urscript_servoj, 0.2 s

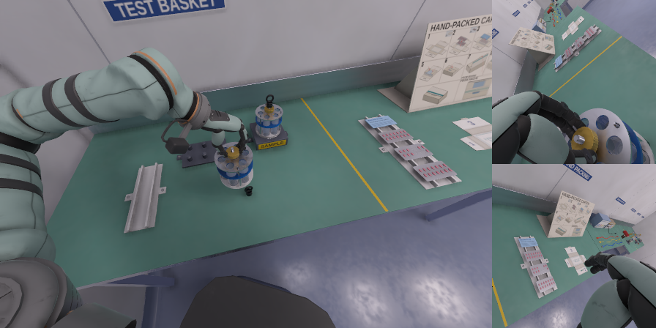R joints 161 77 -97 111 -131 142 -139, 417 -219 414, 0 0 -100, 77 -64 0, 81, tips 13 -31 89, 18 110 90, 3 110 91. L joints 81 78 -45 133 109 -79 52, 436 132 178, 0 0 -100, -66 75 0, 23, tips 14 -21 104, 20 -56 106, 6 -55 106. Torso joints 159. Base. Camera 198 22 463, 57 19 -80, 24 -97 -6
servoj([2.8133, 1.3400, -1.7014, 1.9351, -2.2813, 2.4858, -2.4335]) # right
rq_move(0) # right
set_thumb([0.013, -0.031, 0.089]) # right
set_index([0.018, 0.110, 0.090]) # right
set_middle([0.003, 0.110, 0.091]) # right
servoj([1.4175, 1.3570, -0.7922, 2.3232, 1.9013, -1.3771, 0.9004]) # left
rq_move(184) # left
set_thumb([0.014, -0.021, 0.104]) # left
set_index([0.020, -0.056, 0.106]) # left
set_middle([0.006, -0.055, 0.106]) # left
set_torso([0.159])
set_base([0.000, 0.000, 0.0000])

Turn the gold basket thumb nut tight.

servoj([2.8132, 1.3413, -1.7006, 1.9365, -2.2808, 2.4857, -2.4327]) # right
set_thumb([0.012, -0.031, 0.089]) # right
set_index([0.018, 0.111, 0.090]) # right
set_middle([0.003, 0.110, 0.090]) # right
servoj([1.5247, 1.2486, -0.8554, 2.3549, 1.8637, -1.4440, 1.0857]) # left
rq_move(232) # left
set_thumb([0.017, -0.051, 0.092]) # left
set_index([0.018, -0.040, 0.100]) # left
set_middle([0.005, -0.043, 0.100]) # left
